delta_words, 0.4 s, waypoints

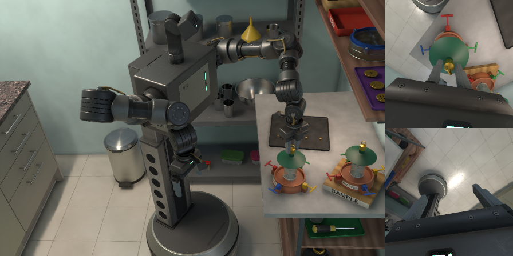R -102 1003 958, 0 100 0, -58 0 -82, 110. L 313 1121 1224, 0 100 0, 89 0 46, 32. Base. Camera 1321, -6 62 78, 100 9 0

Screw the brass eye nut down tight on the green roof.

R right 0 L away 1 tipaway 0 close 32 B500500500
